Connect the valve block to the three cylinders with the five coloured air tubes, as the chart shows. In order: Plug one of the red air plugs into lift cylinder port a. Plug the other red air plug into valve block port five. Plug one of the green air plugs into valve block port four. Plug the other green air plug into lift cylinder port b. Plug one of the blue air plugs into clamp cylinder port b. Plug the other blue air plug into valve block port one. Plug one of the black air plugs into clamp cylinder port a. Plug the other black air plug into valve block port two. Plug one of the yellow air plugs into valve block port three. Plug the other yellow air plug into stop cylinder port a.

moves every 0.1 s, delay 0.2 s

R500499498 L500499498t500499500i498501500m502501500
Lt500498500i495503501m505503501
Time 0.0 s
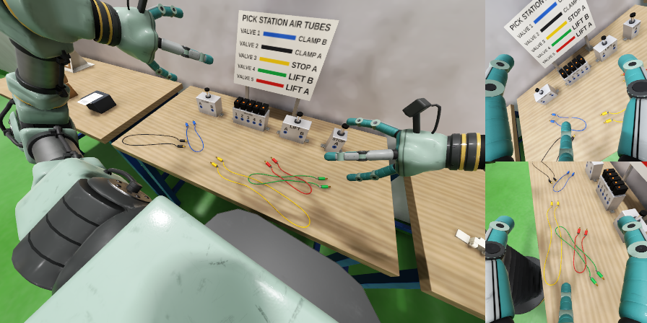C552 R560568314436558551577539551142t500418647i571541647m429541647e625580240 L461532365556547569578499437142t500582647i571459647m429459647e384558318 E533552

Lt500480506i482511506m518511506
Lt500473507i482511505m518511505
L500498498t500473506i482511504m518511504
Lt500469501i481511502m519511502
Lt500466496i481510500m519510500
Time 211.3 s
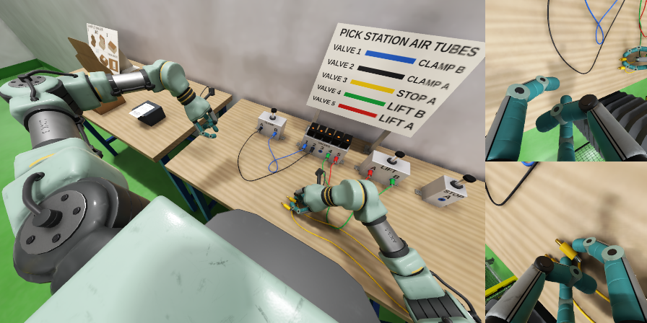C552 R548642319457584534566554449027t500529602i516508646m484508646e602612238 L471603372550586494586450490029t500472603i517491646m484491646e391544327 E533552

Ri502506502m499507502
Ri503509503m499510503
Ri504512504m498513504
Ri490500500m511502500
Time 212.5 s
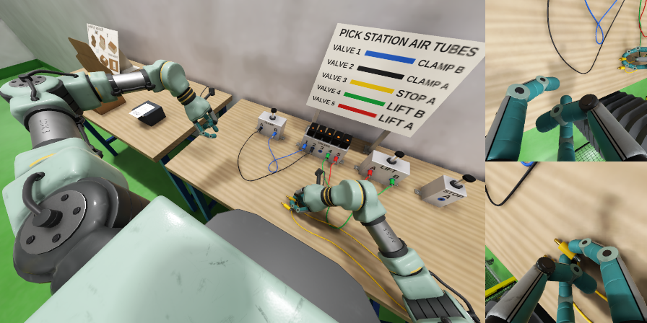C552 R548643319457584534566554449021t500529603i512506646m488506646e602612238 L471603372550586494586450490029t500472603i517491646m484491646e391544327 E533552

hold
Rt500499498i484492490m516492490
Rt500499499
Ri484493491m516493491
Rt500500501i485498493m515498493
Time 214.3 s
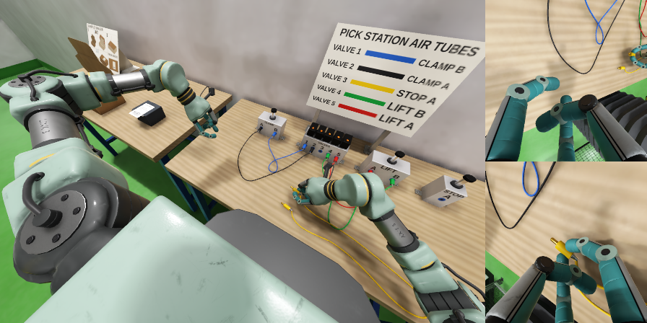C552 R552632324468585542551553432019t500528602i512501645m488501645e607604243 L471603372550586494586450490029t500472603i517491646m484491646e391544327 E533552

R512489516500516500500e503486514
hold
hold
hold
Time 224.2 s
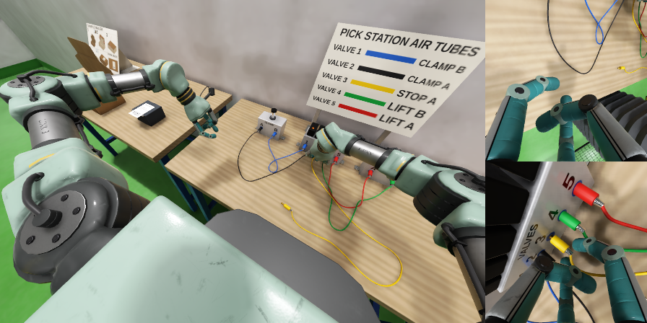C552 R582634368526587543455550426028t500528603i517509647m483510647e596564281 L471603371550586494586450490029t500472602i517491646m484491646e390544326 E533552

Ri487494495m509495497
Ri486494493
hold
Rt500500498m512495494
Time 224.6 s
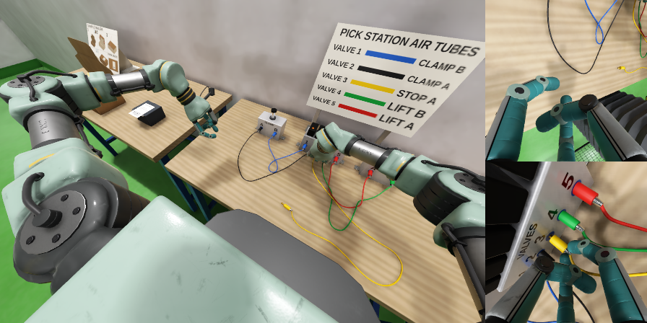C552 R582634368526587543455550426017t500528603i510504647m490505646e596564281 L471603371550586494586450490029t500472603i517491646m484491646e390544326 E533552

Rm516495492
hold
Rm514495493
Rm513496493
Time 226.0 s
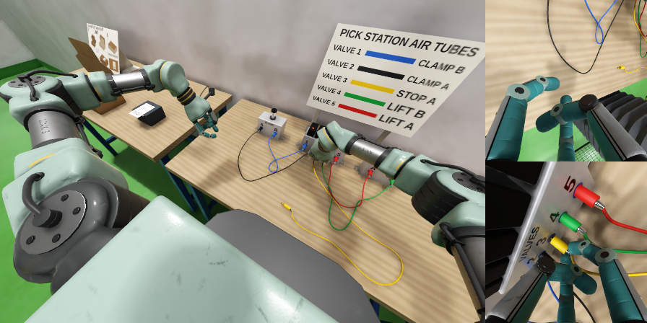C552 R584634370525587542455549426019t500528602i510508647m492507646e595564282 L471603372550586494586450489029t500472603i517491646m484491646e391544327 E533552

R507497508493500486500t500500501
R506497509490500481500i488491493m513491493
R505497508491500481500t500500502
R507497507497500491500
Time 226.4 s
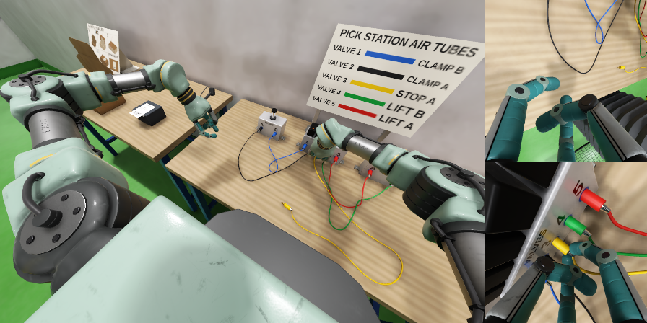C552 R584634371532587537459548423019t500528601i509509647m492508646e587562287 L471603372550586494586450489029t500472602i517491646m484491646e391544328 E533552

R510497504505500504500
R512497502511500514500
R512498501513500517500
R509499498510500512500
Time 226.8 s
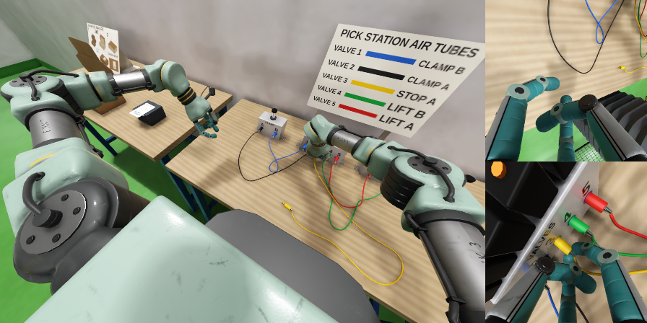C552 R585634372540586532463547420021t500528602i511511648m493510646e584562289 L472603372550586494586449490029t500472603i517491646m484491646e392544327 E533552

R504500496
R500501494503500501500
R497501493
R497501493
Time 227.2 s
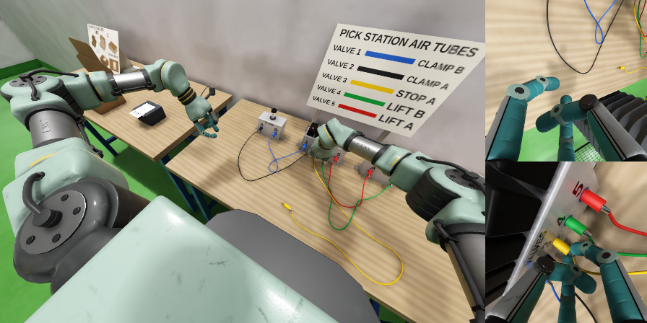C552 R584634370526587541455549425018t500528602i509508647m491508647e595564283 L471603372550586494586450489029t500472602i517491646m484491646e391544327 E533552

R498500494
R499499495
Ri488498494m513498494
Rt500500498
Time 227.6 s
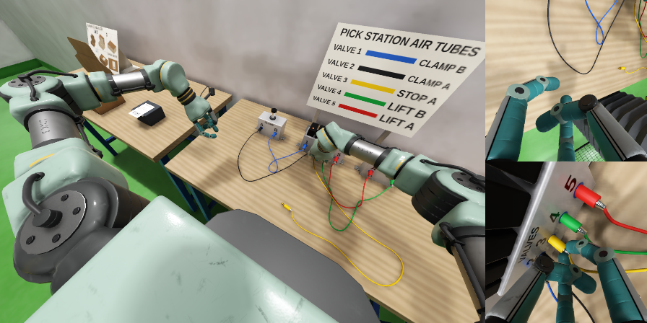C552 R583635368526587542455550426015t500528602i510502646m492501646e596564281 L471603371550586494586450490029t500472603i517491646m484491646e390544326 E533552

hold
Rt500500498
Ri506504499m495503499
Ri507504500m492504500
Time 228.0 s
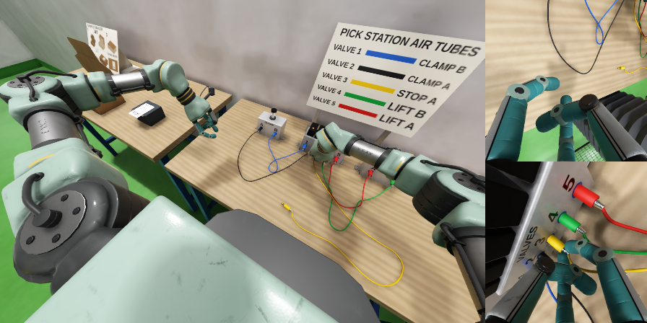C552 R583635368526587542455550426015t500528600i510501646m492501646e596564281 L471603371550586494586450490029t500472603i517491646m484491646e390544326 E533552

Rt500500501i507505500m493505500
Ri509505500m494506499
Rt500500502i503504501m495507501
Ri501503501m498505501
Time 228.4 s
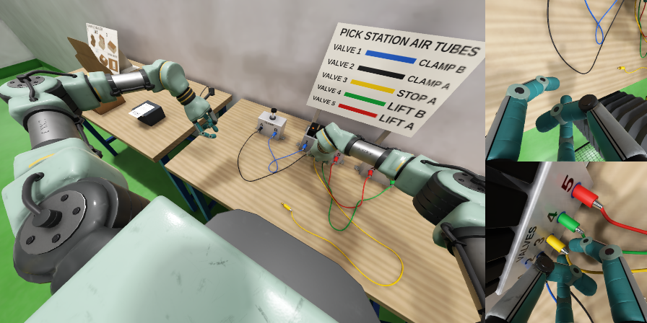C552 R583634368526587542455550426025t500528601i516505645m485504645e596564281 L471603371550586494586450490029t500472602i517491646m484491646e390544326 E533552

Ri499503502
Rm501501501
hold
hold
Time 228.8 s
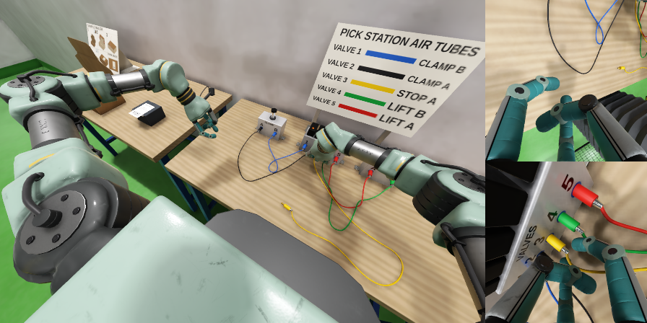C552 R583634368526587542455550426028t500528602i517508647m483509646e596564281 L471603371550586494586450490029t500472603i517491646m484491646e390544326 E533552

E492500
E470499
E437498
E402497
E373496
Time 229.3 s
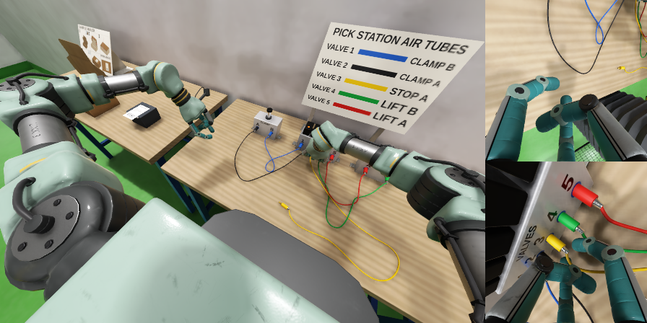C552 R570635375523587544462550422028t500528602i517508647m483509647e591564289 L459603368550586498586450497029t500472603i517491646m484491646e382544316 E528552

E357495
E357495
R501498498 E373496
E403497
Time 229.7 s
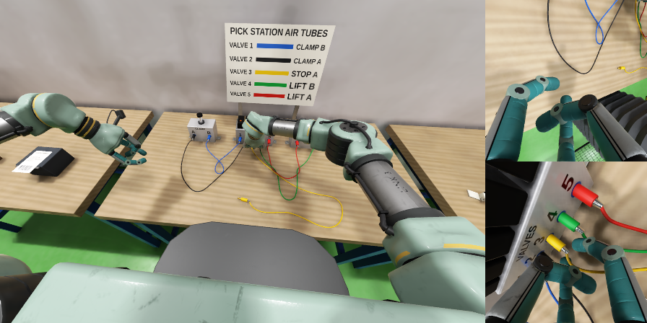C551 R487635390497587550507550414028t500528602i517508647m483509647e549564327 L395603328544586524576450542029t500472603i517491646m484491646e355545244 E497551

E440498
Ri500501500
hold
hold
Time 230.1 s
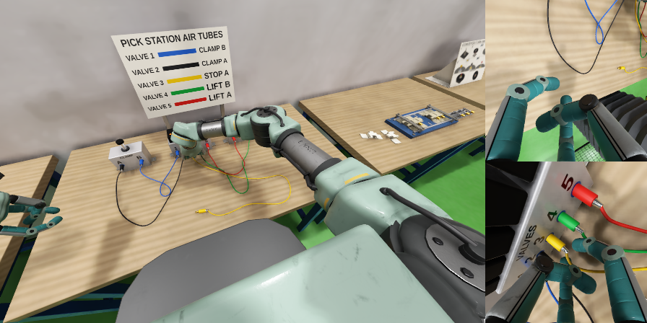C550 R436635377481587546535550421028t500528602i517509647m483509647e514564338 L368604288534586537558450564029t500472603i517491646m484491646e359545196 E478550

hold
hold
hold
R505493493500496501500
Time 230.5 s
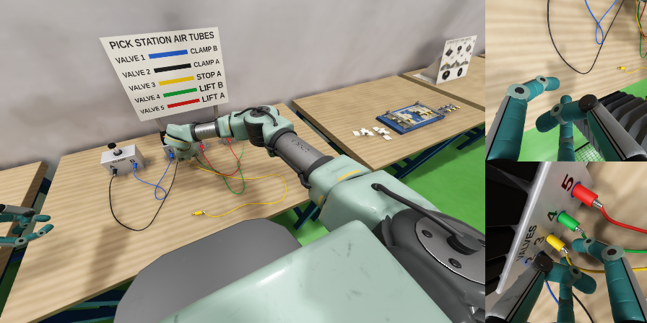C550 R434635377480587546536550421028t500528602i516509646m483509647e513564338 L368604286533586538557450565029t500472602i517491646m484491646e359545194 E477550

R508488485501491501500
R514482474501484501500
R519481464501480501500m501501500
R523482458501477501500
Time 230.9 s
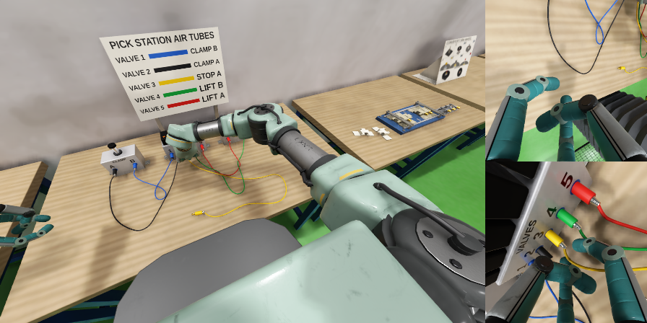C550 R435633374477586545540550423028t500528602i516509647m483509647e516563339 L368604286533586538557450565029t500472603i517491646m484491646e359545194 E477550

R523485455500476500500
R523489455500475500500
R523492455500475500500
R523495455500475501500e532493505
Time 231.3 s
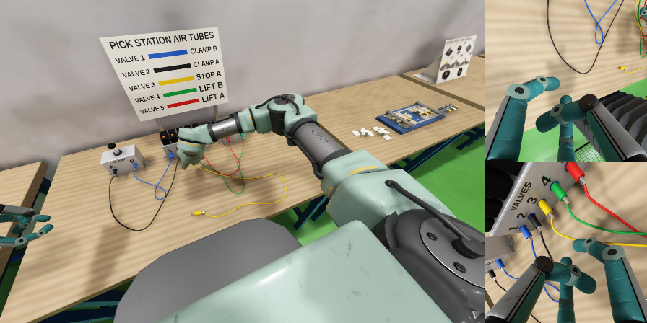C550 R442627358464586537560552439028t500528602i517509647m484510647e531558345 L368603286533586538557450565029t500472602i517491646m484491646e359545194 E477550

R522495456500475501500e528496503
R522497456500475501500e526496502
R522499456500475500500
R522502457500475501500
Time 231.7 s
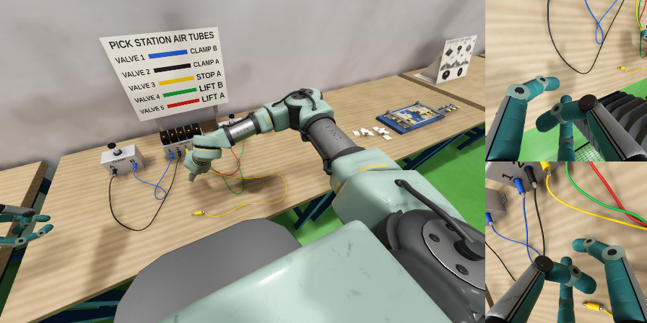C550 R449626343454585525575553460028t500528602i517509647m484510647e542556346 L368604286533586538557450565029t500472603i517491646m484491646e359545194 E477550

R521503458500475501500
R520506459500476501500
R518507460500476501500
R516510462500475501500e511500500
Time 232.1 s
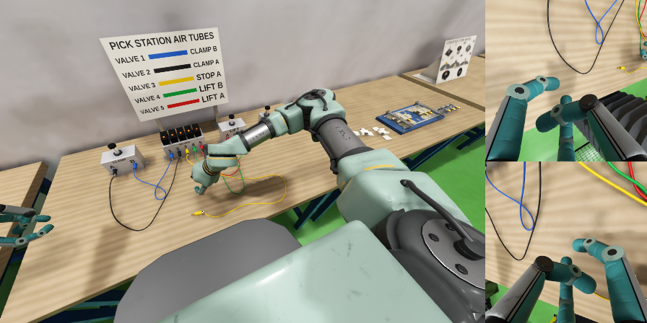C550 R456627329448585511583553483028t500528602i517509647m484510647e550557347 L367604286533586538557450565029t500472603i517491646m484491646e359545195 E477550

R515513465499475501500
R512516470499477501500
R508518475499479501500
R504517484500484501500
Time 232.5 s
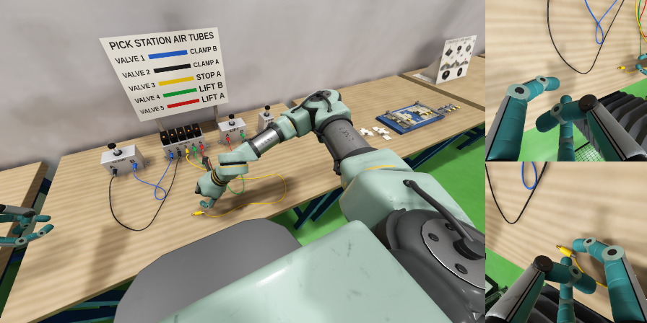C550 R461631318446584498584554504028t500528602i517509647m484510647e552557347 L367604286533586538557450565029t500472603i517491646m484491646e359545195 E477550

R502514491500489501500
R501508496500494500500
R501504498
hold
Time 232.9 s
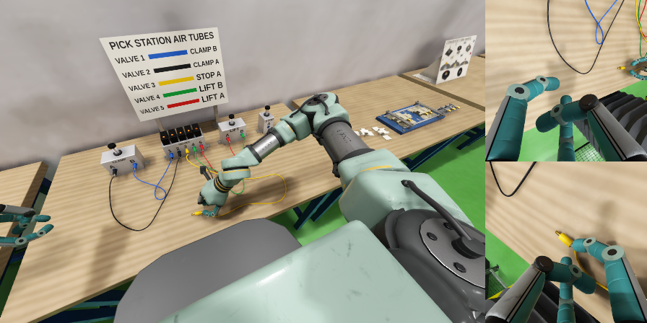C550 R462637312446584487581555520028t500528602i517509647m484510647e552560346 L367604286533586538557450565029t500472603i517491646m484491646e359545195 E477550

hold
hold
R497502498
R493507497
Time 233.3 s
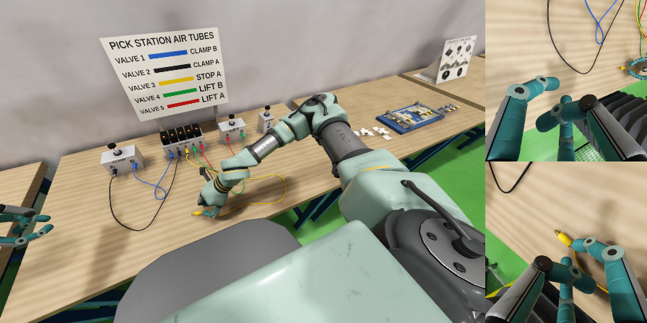C550 R462637312447584487581555520028t500528602i517509647m484510647e552560346 L367604286533586538557450565029t500472602i517491646m484491646e359545195 E477550

R489511496
R489513496
R490511496
R494511497
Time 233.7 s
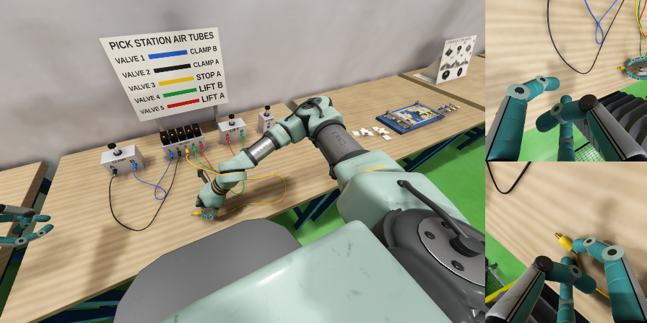C550 R459641311447584487581555520028t500528602i517509647m484510647e548563346 L367604286533586538557450565029t500472603i517491646m484491646e359545195 E477550

R497508498
R500506499
R501505500i501502501m498502501
Ri501504502m497504502
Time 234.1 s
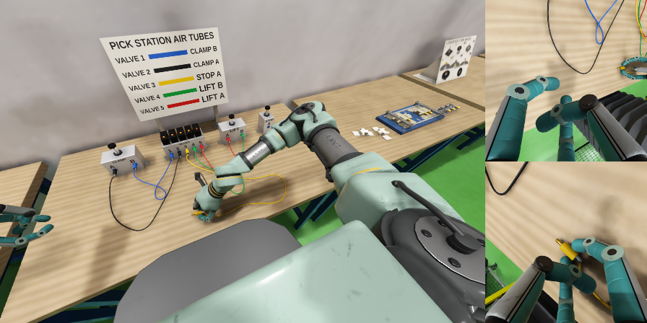C550 R457643310447584487581555520026t500528602i516508646m485508646e546566345 L367604287533586538557450565029t500472602i517491646m484491646e359545195 E477550

Ri502507503m496507503
Ri503509504m496509504
Ri505511504m495512504
Ri491500500m510500500
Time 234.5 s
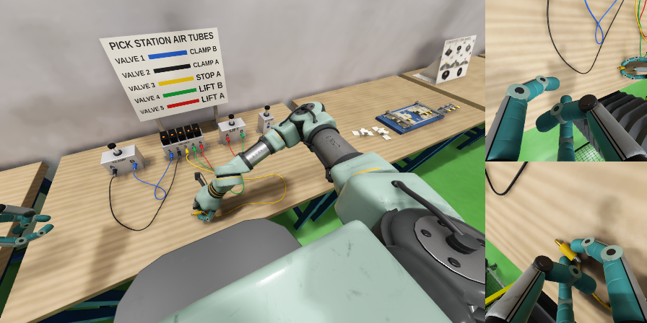C550 R456643311447584487581555520026t500528602i515508646m484508646e546566346 L367604287533586538557450565029t500472603i517491646m484491646e359545195 E477550

Ri487496496m513497497
Ri488496496
Ri492500498m508502498
Ri493503498m507504499
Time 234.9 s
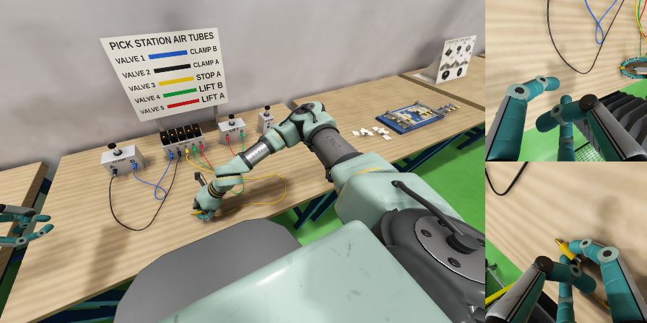C550 R456644311447584487581555520020t500528602i512505646m487505646e546566345 L367604287533586538557450565029t500472603i517491646m484491646e359545195 E477550

Ri493503499m506505500
R501503498t500500499
hold
hold
hold
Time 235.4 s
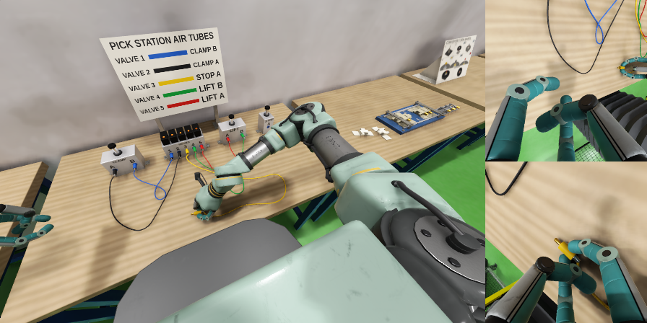C550 R456644311447584487581555520020t500528601i512505646m487505646e546566345 L367604287533586538557450565029t500472602i517491646m484491646e359545195 E477550

hold
Rt500500501i490496496m510496496
Ri483493490m517493490
hold
Ri484497491m516497491
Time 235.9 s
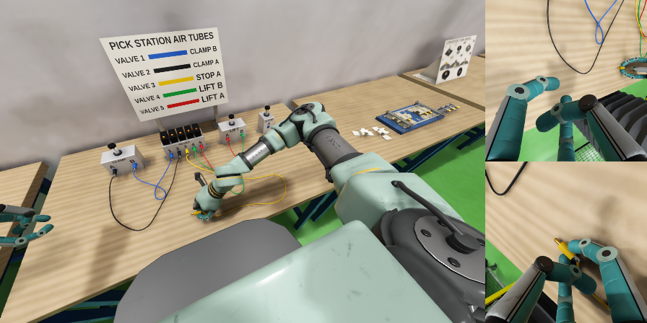C550 R456644311447584487581555520020t500528602i512504646m488504646e546566345 L367604287533586538557450565029t500472603i517491646m484491646e359545195 E477550

Rt500500499i485499493m516499493
Rt500500498
hold
hold
hold
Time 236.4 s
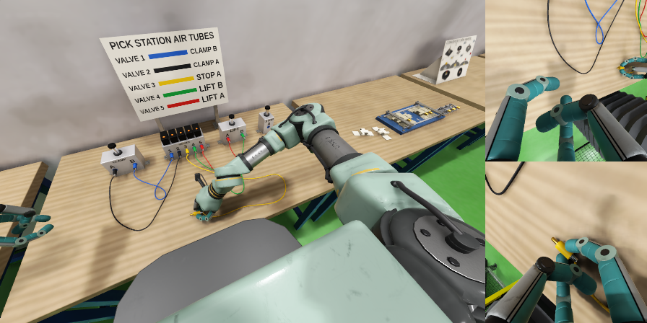C550 R456644310447584487581555520019t500528601i512501645m488500645e546566345 L367604287533586538557450565029t500472603i517491646m484491646e359545195 E477550

R504491502500504500500e502492502
R508482506500507500500e506488502
R517471518500513499500
R528467530500518499500
R537469541500520499500
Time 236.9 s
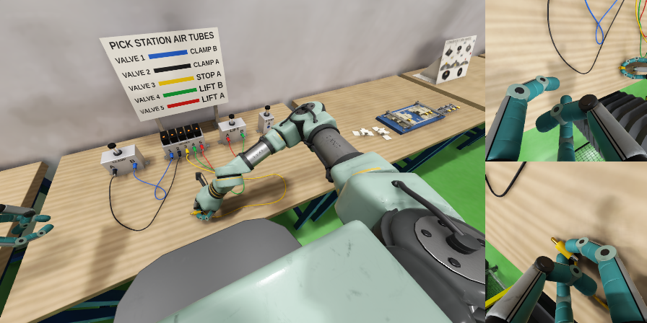C550 R458641312447584490582554516019t500528600i512501645m488501645e549563346 L368604286533586538557450565029t500472602i517491646m484491646e359545195 E477550

R542475546500520499500
R543481549500519499500e549483493
R541485547500518500500e545485491
R529491534500513500500e530489493
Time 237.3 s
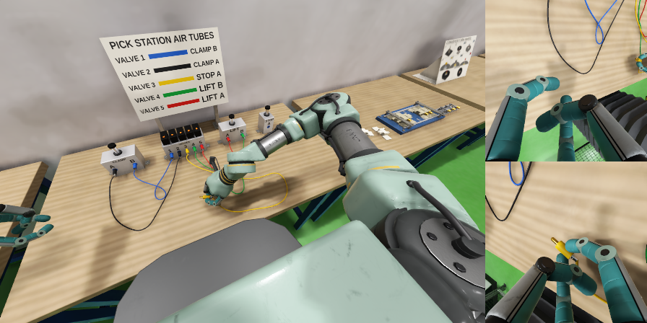C550 R469632326447585502585553497019t500528600i512501645m488501645e565557345 L368603287533586538557450565029t500472603i517491646m484491646e359545195 E477550

R516496517
R505498504
hold
hold
